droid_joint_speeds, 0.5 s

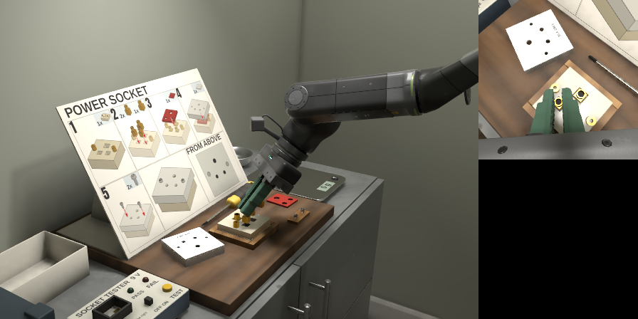R joints -23 38 65 32 52 122, 653 287 89, 25 55 -80, 91 -41 0, 9. Torso joints 263. Camera -58 892 550, 72 -59 -36, -63 -78 1

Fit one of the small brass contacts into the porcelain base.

[0.00, 0.01, 0.02, 0.00, -0.03, 0.00, 1.00, 0.000]
